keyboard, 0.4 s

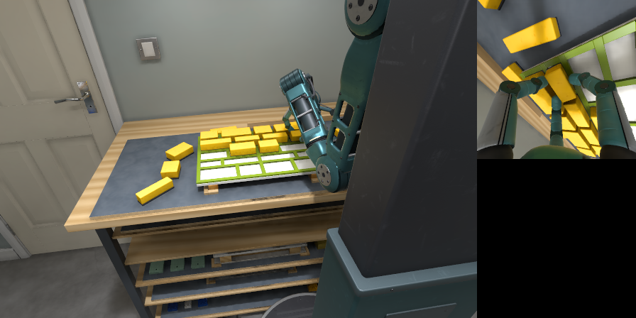R 190 442 823, -2 95 33, -80 18 -57, 39, tips 0 -24 152, 28 16 153, -23 13 152. Base. Camera 1404, -3 55 83, 100 5 0

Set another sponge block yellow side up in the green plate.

> r20 z12 thumb 0 -8 0 index 1 0 -1 middle -6 3 1
